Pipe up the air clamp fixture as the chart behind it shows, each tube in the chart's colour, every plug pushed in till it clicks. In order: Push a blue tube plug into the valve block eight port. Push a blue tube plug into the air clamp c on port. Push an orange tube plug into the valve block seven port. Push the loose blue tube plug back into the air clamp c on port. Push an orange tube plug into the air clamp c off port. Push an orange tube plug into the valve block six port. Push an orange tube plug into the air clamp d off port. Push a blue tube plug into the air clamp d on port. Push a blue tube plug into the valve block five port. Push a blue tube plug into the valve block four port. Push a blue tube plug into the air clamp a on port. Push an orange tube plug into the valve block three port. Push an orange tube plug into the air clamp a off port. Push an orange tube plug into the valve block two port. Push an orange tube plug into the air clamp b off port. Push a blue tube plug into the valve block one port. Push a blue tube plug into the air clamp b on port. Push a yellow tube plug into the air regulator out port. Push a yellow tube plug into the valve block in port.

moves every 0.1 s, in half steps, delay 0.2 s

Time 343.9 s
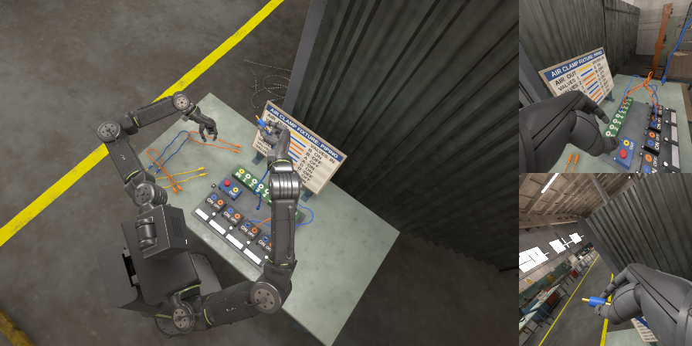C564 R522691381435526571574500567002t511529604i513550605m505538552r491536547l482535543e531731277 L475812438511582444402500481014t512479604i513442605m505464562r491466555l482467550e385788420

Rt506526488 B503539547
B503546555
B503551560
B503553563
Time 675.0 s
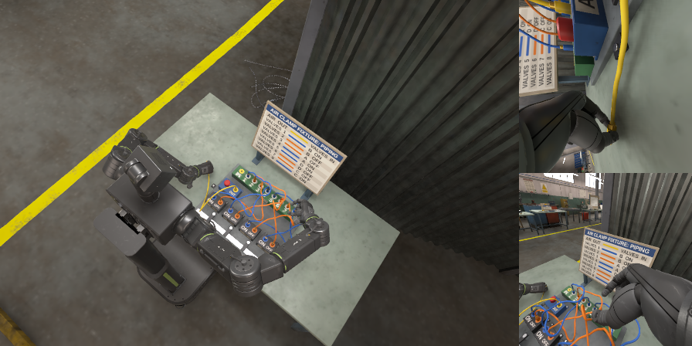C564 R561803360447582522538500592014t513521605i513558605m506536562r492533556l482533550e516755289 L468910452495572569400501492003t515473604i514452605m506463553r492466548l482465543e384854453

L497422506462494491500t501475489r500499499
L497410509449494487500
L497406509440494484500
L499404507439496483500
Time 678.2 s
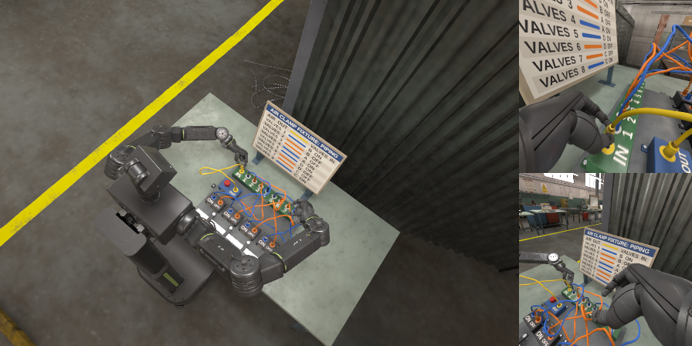C564 R562803360447582522538500592014t513521605i513558605m506536562r492533556l482533550e515755289 L515888444510567427401502488002t508472603i514452605m506462553r492464547l482465543e416845456

hold
hold
Lt509475489
hold
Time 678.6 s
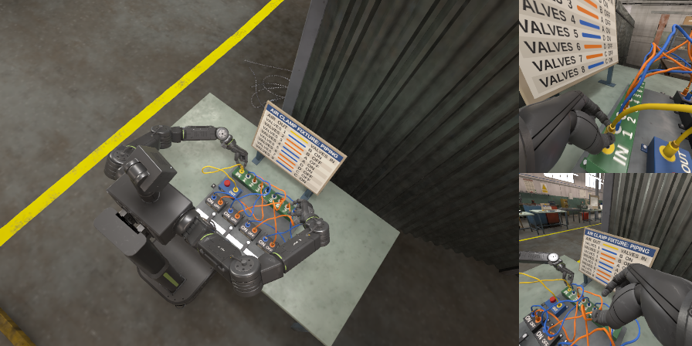C564 R561802360447582522538500592014t513521605i513558605m506536562r492533556l482533550e515755289 L515888443510567427401502488002t510472603i514452605m506462553r492464547l482465543e416845456

hold
hold
hold
hold
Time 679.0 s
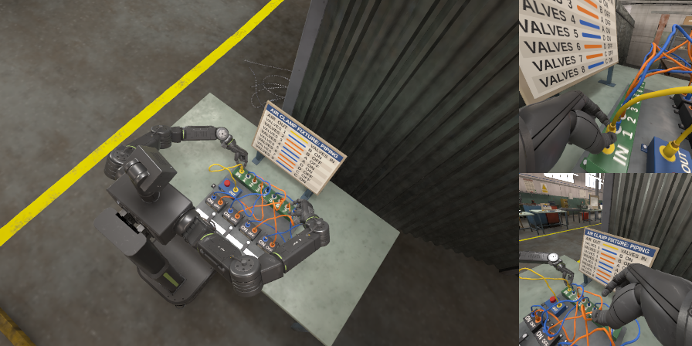C564 R562802360447582522538500592014t513521605i513558605m506536562r492533556l482533550e515755289 L515888443510567427401502488003t512473604i514452605m506462553r492464547l482465543e416845456

hold
hold
hold
hold
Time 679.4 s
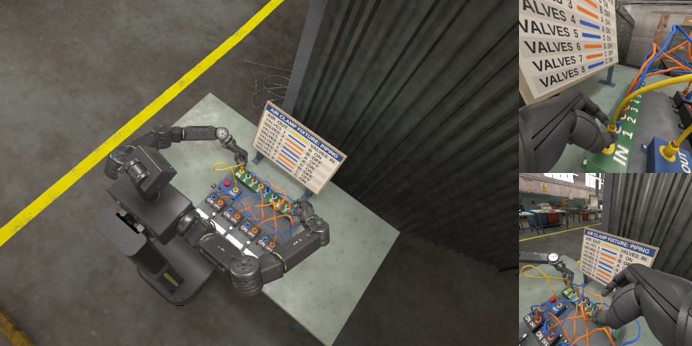C564 R562802360447582522538500592014t513521605i513558605m506536562r492533556l482533550e515755289 L515888443510567427401502488003t514473604i514452605m506462553r492464547l482465543e416845456

hold
hold
hold
hold
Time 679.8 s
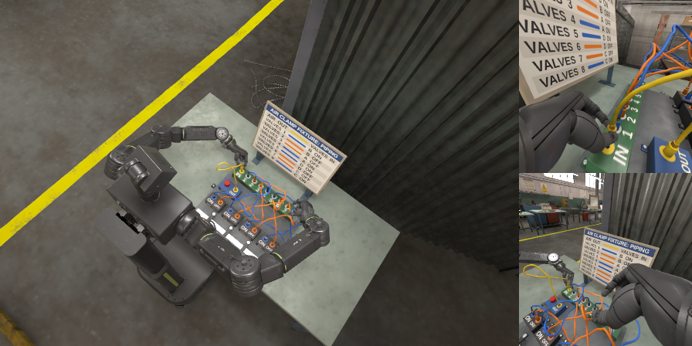C564 R562802360447582522538500592014t513521605i513558605m506536562r492533556l482533550e515755289 L515888443510567427401502488003t514473604i514452605m506462553r492464547l482465543e416845456

hold
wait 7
L499508499
L501518499
L501518499
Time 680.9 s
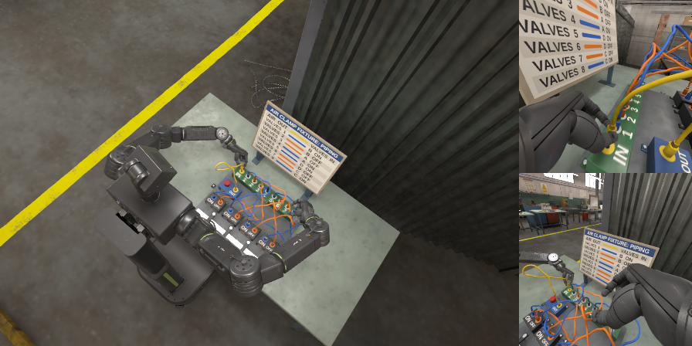C564 R561802360447582522538500592014t513521605i513558605m506536562r492533556l482533550e515755289 L515888444510567427401502488003t514473604i514452605m506462553r492464547l482465543e416845456

L501512499
L497506500
L497506500t503474489
L497506500
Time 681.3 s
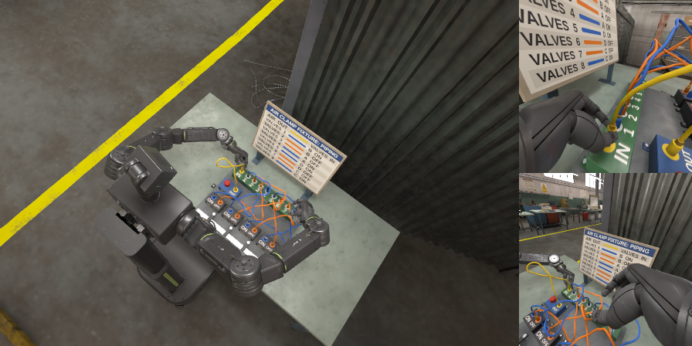C564 R562803360447582522538500592014t513521605i513558605m506536562r492533556l482533550e515755289 L515891443510567426401502488003t514473604i514452605m506462553r492464547l482465543e418846454

L497506500
hold
hold
hold
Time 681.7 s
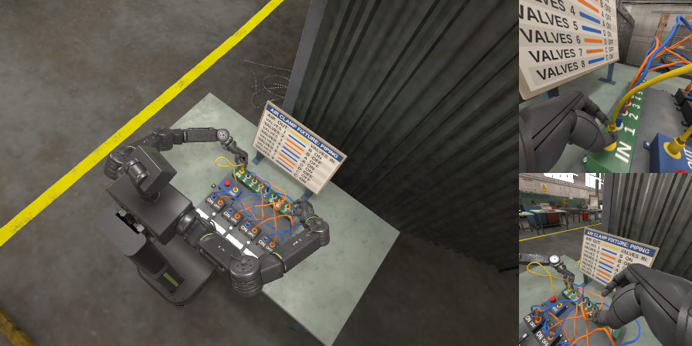C564 R561802360447582522538500592014t513521605i513558605m506536562r492533556l482533550e515755289 L515892443510567427401502488003t514473604i514452605m506462553r492464547l482465543e418847454

L496502499501510496500
L496502499503518494500
L496508499501518496500
L496512499
L494518500t502474488
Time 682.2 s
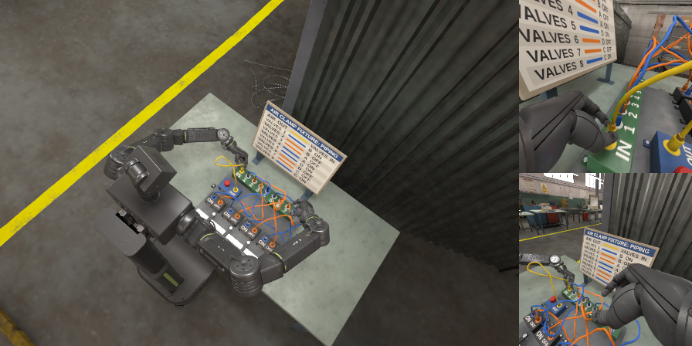C564 R561802360447582522538500592014t513521605i513558605m506536562r492533556l482533550e516755289 L515892443508567427400503492003t514473604i514452605m506462553r492464547l482465543e420847453

L494520500
L494522500
L494524500
L496524499
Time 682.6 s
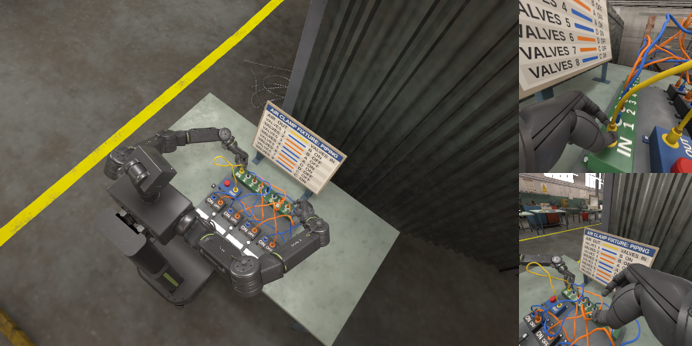C564 R561802360447582522538500592014t513521605i513558605m506536562r492533556l482533550e516755289 L515894444505567426400504497003t515473604i514452605m506462553r492464547l482465543e423847451

L496518499
hold
hold
L496502499
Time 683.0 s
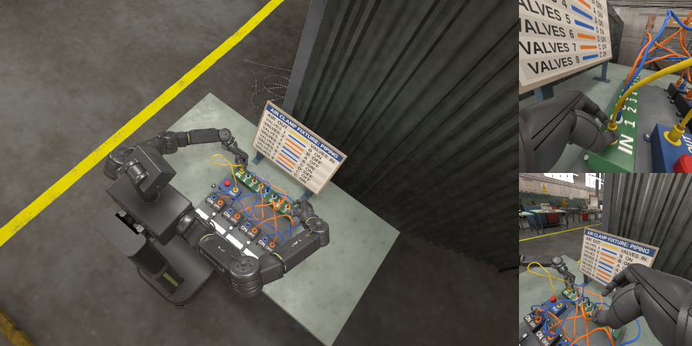C564 R561802359447582522538500592014t513521605i513558605m506536562r492533556l482533550e516755289 L515895444506567426400505497002t516472604i514452605m506462553r492464547l482465543e424847450

L496492499t499475489i504525487
L496490499
hold
hold
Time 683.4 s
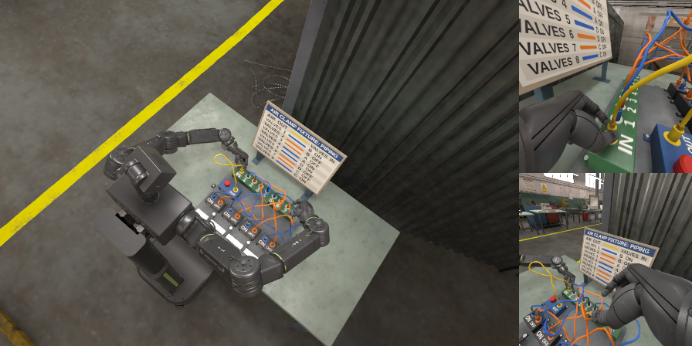C564 R561803360447582522538500592014t513521605i513558605m506536562r492533556l482533550e516755289 L515895443505567426400504497003t515472604i514451605m506462553r492464547l482465543e423847450

hold
hold
hold
hold
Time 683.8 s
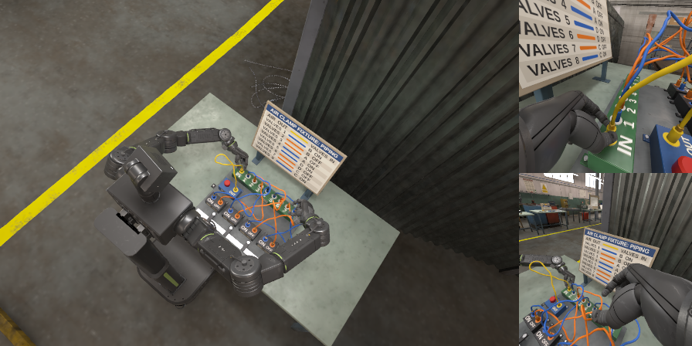C564 R562803360447582522538500592014t513521605i513558605m506536562r492533556l482533550e515755289 L515895443505567426400504497003t513472604i514451605m506462553r492464547l482465543e422847451

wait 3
L497498500t501477490i504523488
L496498501t501489497i502511496
L496494507t500501500i499500500
L493486513i499499500
L492478523t500501500i500499500
